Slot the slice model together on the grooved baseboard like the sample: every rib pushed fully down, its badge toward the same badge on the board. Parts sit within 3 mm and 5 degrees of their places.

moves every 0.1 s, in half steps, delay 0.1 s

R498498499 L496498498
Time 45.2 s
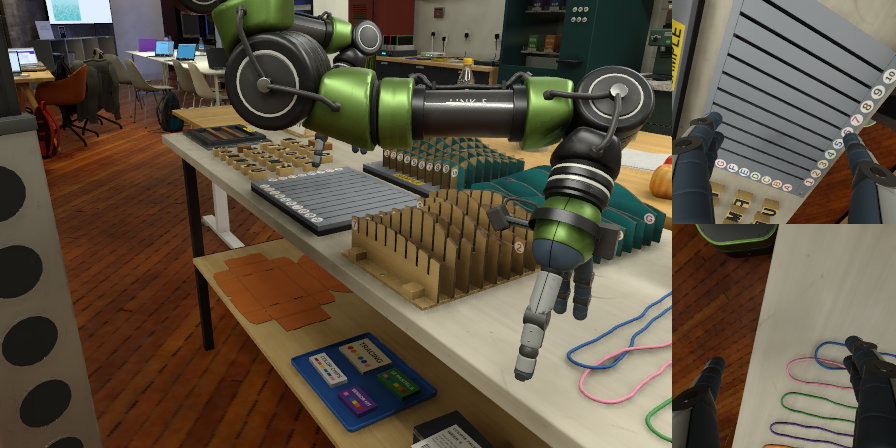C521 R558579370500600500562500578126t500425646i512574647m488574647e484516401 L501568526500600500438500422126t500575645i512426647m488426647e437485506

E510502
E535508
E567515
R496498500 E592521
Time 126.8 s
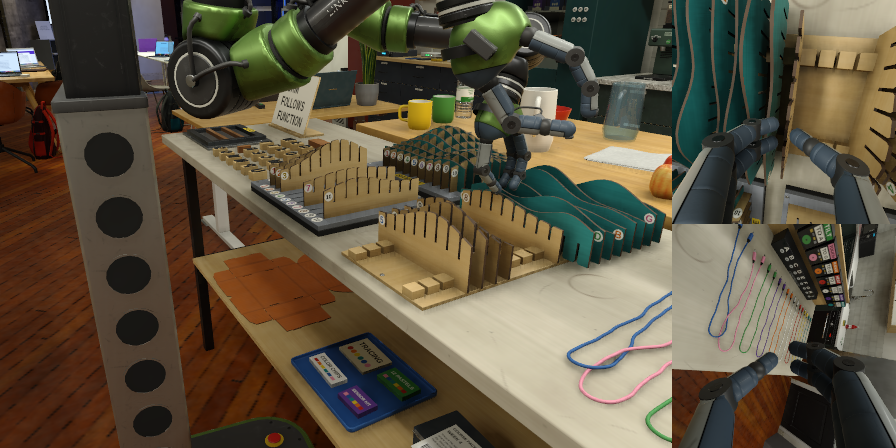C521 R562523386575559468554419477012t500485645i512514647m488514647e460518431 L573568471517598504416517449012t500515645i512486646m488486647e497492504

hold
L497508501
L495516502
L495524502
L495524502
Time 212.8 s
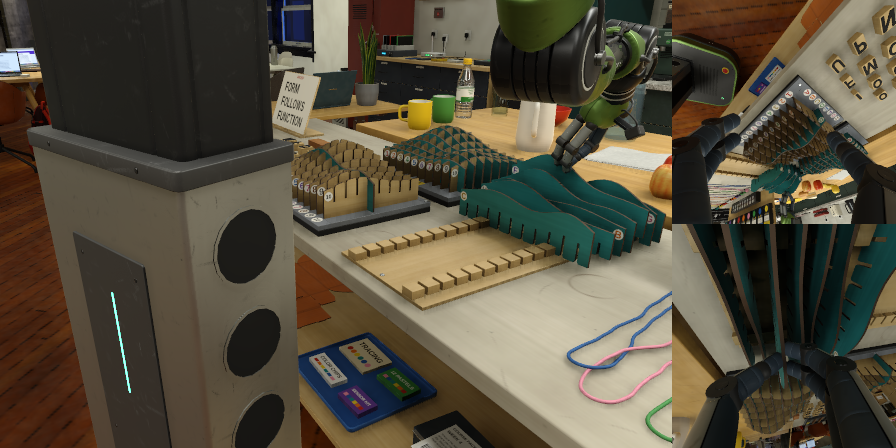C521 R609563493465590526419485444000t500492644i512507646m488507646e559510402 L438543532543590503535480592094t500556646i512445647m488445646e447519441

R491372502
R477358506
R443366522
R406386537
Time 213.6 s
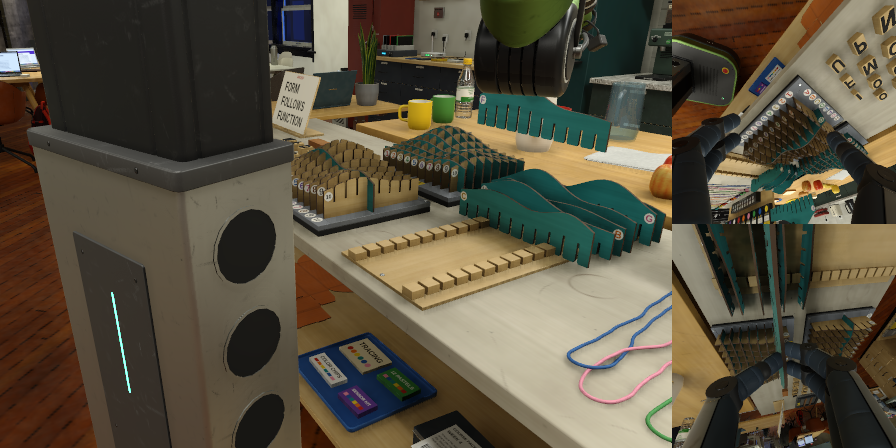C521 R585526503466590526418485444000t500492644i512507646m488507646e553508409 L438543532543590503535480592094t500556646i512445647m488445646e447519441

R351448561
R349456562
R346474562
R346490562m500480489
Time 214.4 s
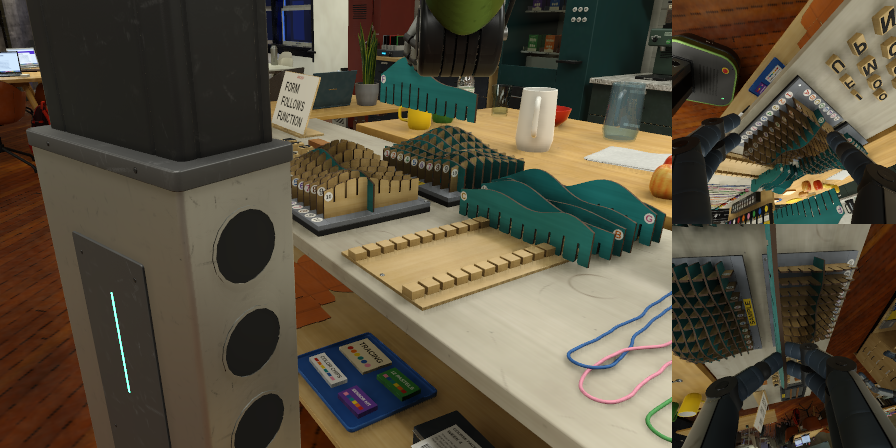C521 R535522525466590525419485444000t500492644i512507646m488507646e535504422 L437543532543590503535480592094t500556646i512445647m488445646e447519441

R361538555
R375540549
R403544539
R428550526
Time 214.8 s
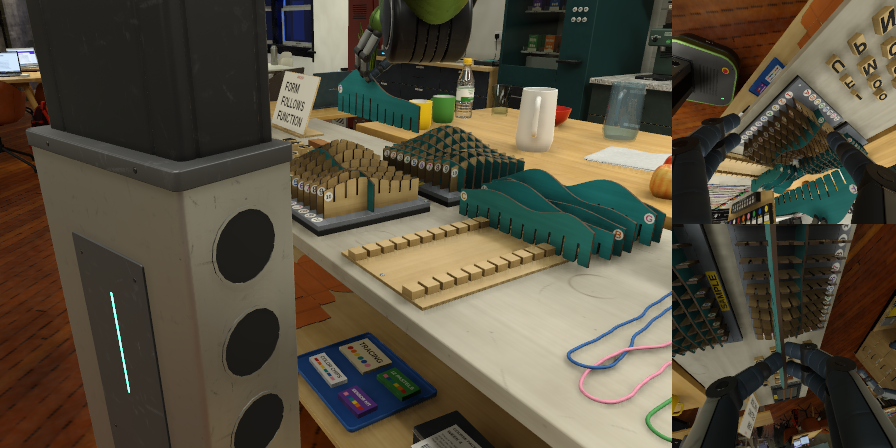C521 R515528533465590525419485444000t500492644i512507646m488507646e528501426 L437543532543590503535480592094t500556646i512445647m488445646e447519441

R459550513
R480548504
R494538499
R500528497
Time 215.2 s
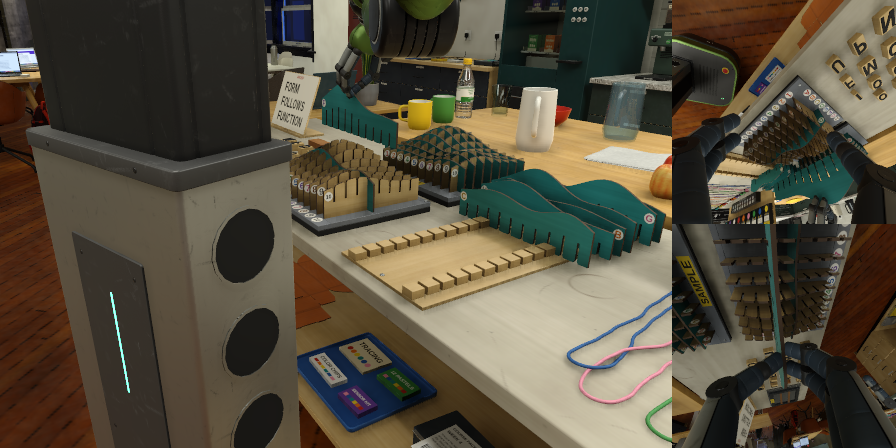C521 R508537536465590526419485444000t500492644i512507646m488507646e524499427 L438543532543590503535480592094t500556646i512445647m488445646e447519441

hold
hold
hold
hold
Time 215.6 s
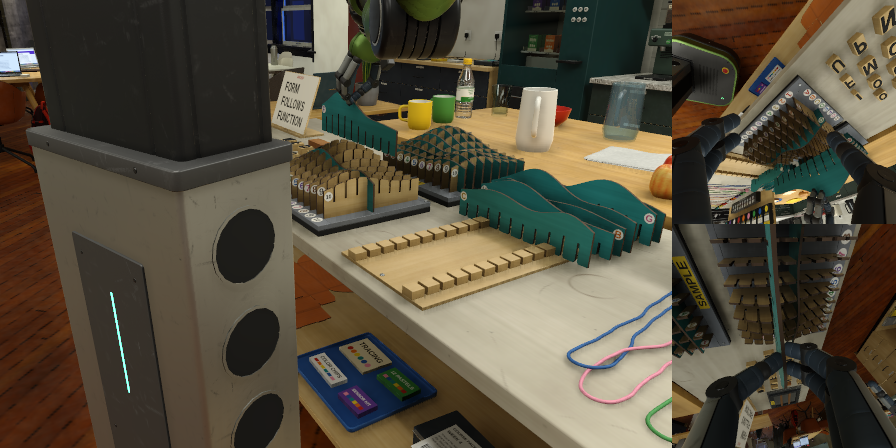C521 R508539536465590526419485444000t500492644i512507646m488507646e525500427 L438543532543590503535480592094t500556646i512445647m488445646e447519441

Rt500523487i500480489
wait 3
R502502496502500499500
R500508497
R500518497
R500526497
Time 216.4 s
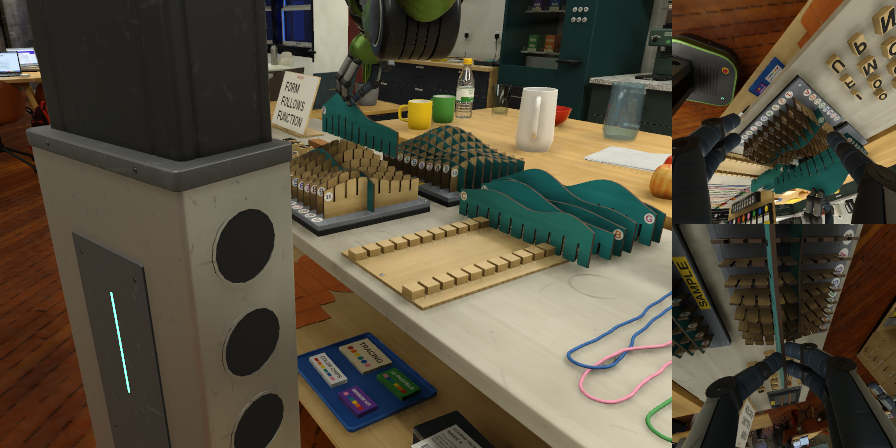C521 R508540536466590526419485444000t500492644i512507646m488507646e525500427 L438543532543590503535480592094t500556646i512445647m488445646e447519441

R500534497
R500540497
R500542497
R502544496
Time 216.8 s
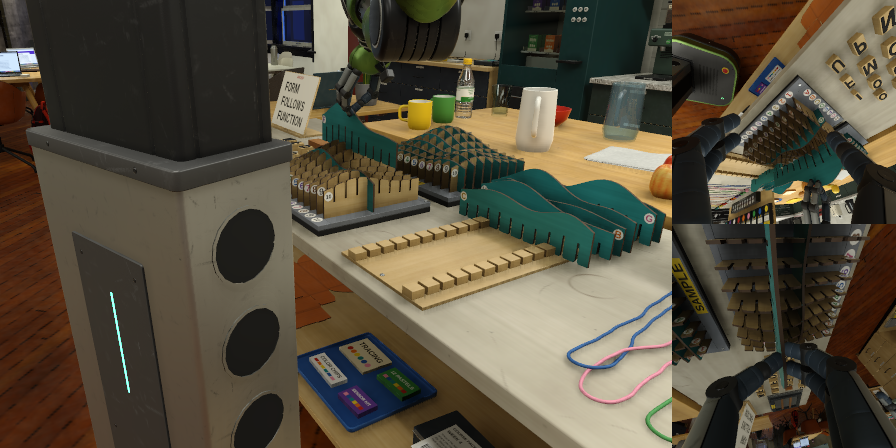C521 R508547536466590526419485444000t500492644i512507646m488507646e525500426 L438543532543590503535480592094t500556646i512445647m488445646e447519441

R502544496
R501544494
R499536496502500499500
R500524497
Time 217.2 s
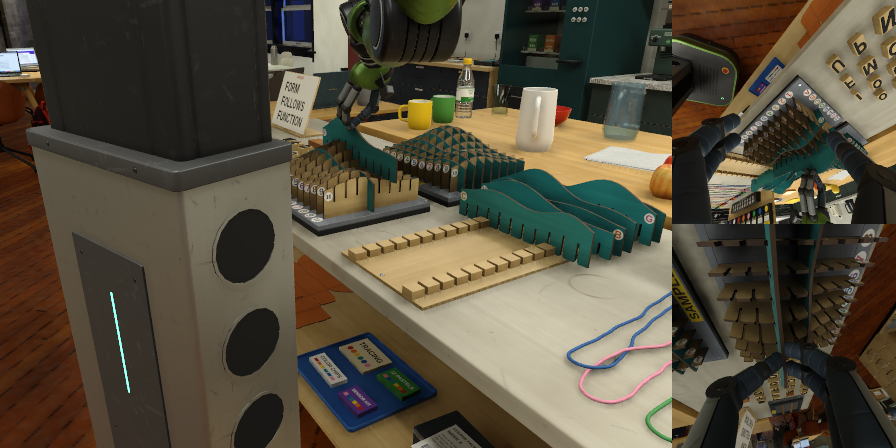C521 R508554536466590526419485444000t500492644i512507646m488507646e525501426 L438543532543590503535480592094t500556646i512445647m488445646e447519441

R500512497
hold
hold
hold
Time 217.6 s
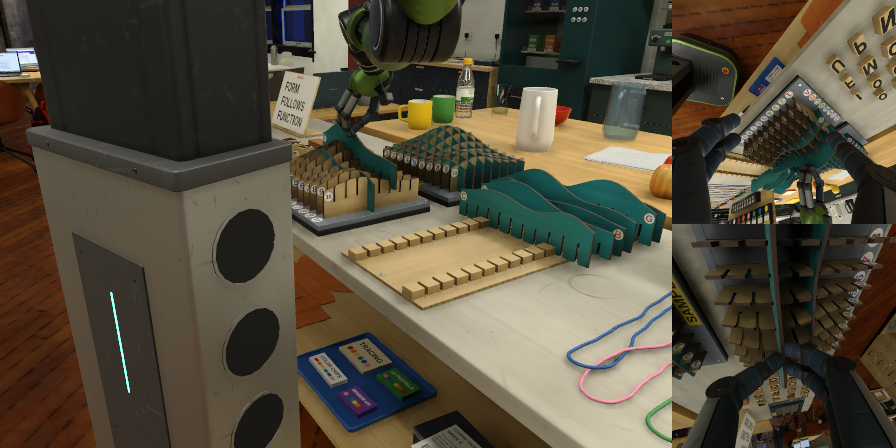C521 R508556536466590527419486444000t500492644i512507646m488507646e525501426 L438543532543590503535480592094t500556646i512445647m488445646e447519441

R500510497
R500522497
R500534497
R500534497t500517491i500485492m500484492
R500524497t500506498i500495498m500494498
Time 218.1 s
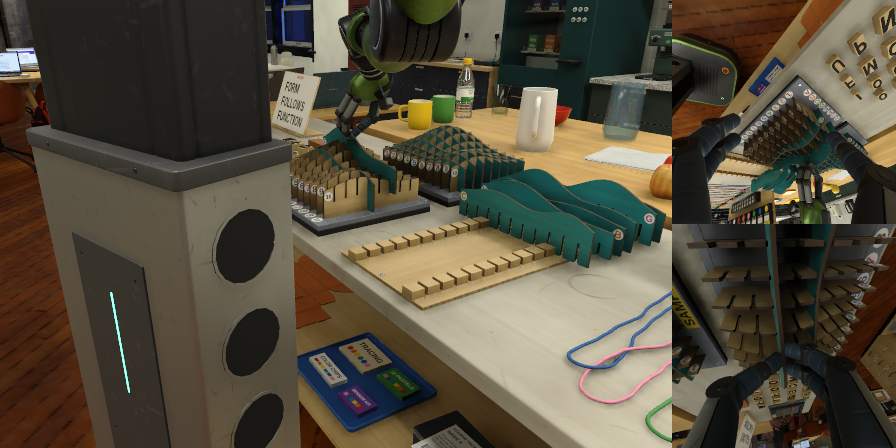C521 R508559536466590526418486444000t500492644i512507646m488507646e525501426 L438543532543590503535480592094t500556646i512445647m488445646e447519441

Rt500499500i500501500m500501500
Rt500498500i500502500m500502500
Rt500497500i500503500m500503500
Ri500503500m500503500
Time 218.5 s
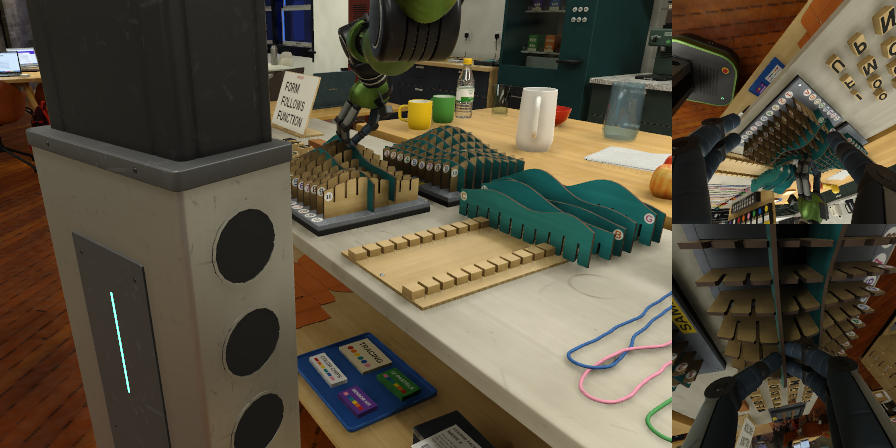C521 R508562536466590527419486444003t500489645i512509646m488509646e524500426 L438543532543590503535480592094t500556646i512445647m488445646e447519441

hold
Rt500500499i500503500
hold
hold
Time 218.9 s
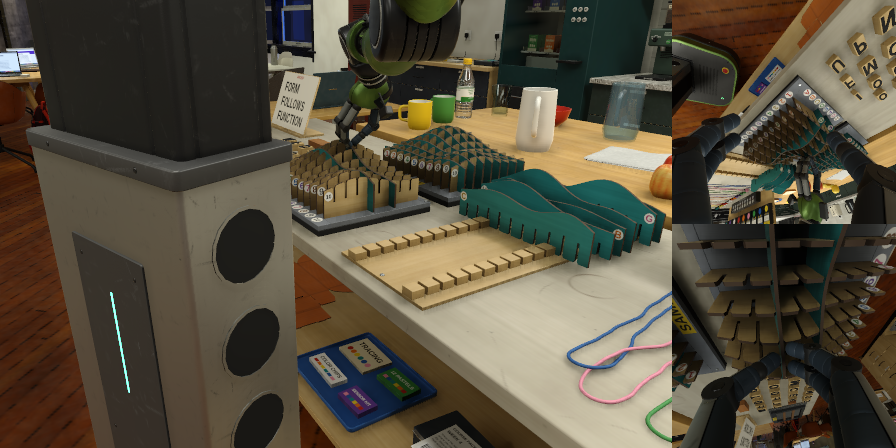C521 R508562536466590527418486444006t500488645i512511646m488511646e524500426 L438543532543590503535480592094t500556646i512445647m488445646e447519441

Rt500499501m500502500
Rt500498501i500501500
Rt500497501i500501501m500502500
Rt500498501
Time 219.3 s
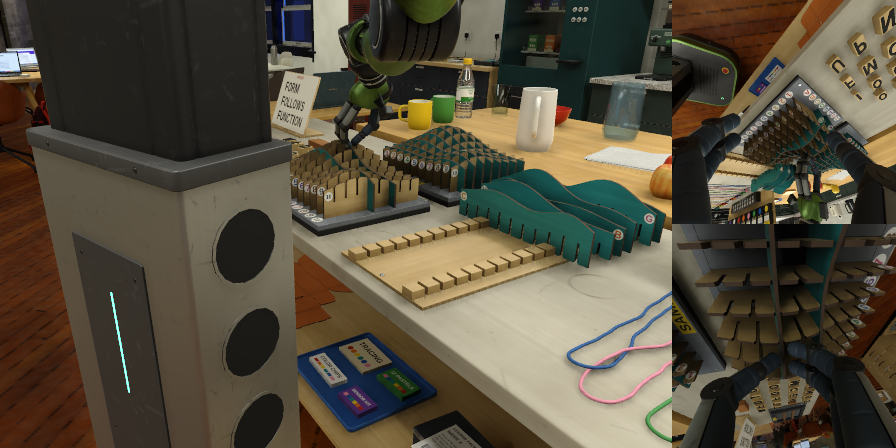C521 R508562536466590527418486444009t500487645i512513646m488513646e524500426 L438543532543590503535480592094t500556646i512445647m488445646e447519441

Rm500501500
Ri500501500
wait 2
R507498499
R514496504
R519498507
R516500507
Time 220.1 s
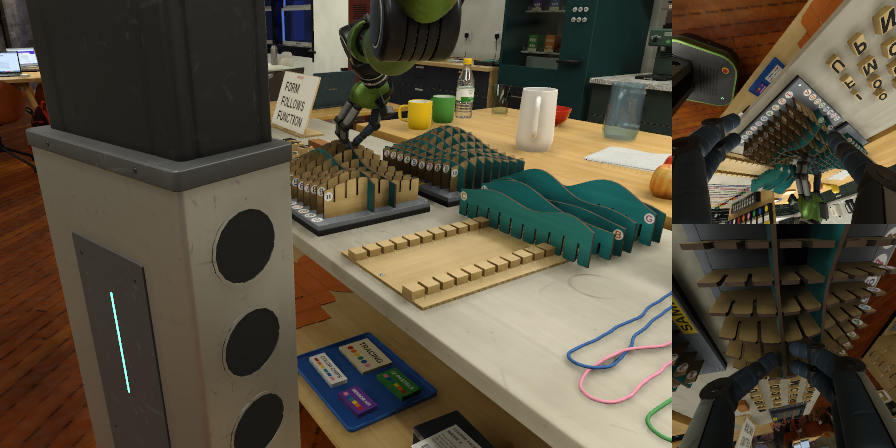C521 R509562537466590527418486444012t500485645i512514646m488514647e525500426 L438543532543590503535480592094t500556646i512445647m488445646e447519441

R511504504
R506504501
R503504497
R502500496500500500500i500499500
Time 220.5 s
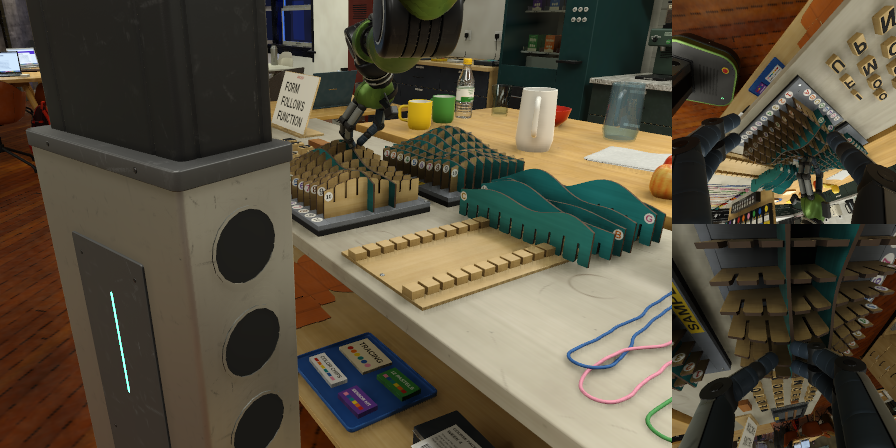C521 R511563538466590526419486444013t500485645i512515647m488515647e526499428 L438543532543590503535480592094t500556646i512445647m488445646e447519441

R502492496
R502478496
R512456493499500498500
R527440485495500497500
